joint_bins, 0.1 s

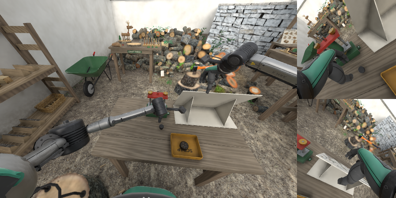R joints 85 58 -77 99 -117 70 -136, 572 -255 305, 0 0 -100, 100 -2 0, 80, tips 15 0 125, 23 94 125, 6 94 125, -10 40 66, -22 39 60. L joints 52 19 -71 97 19 -84 67, 485 -25 120, -1 1 -100, -100 2 1, 46, tips 15 -17 124, 23 -77 126, 6 -77 125, -10 -40 66, -21 -39 60. Torso joints 346. Base. Head 5 40. Camera 101 8 610, 74 7 -67, 9 -100 0

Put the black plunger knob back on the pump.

128 128 128 128 128 128 128 213 128 128 128 128 128 128 128 128 128 128 128 128 128 128 128 126 126 126 124 125 132 129 121 128 128 128 128 128 128 128 128 128 128 128 128 128 128 128 128 128 128 128 128 128
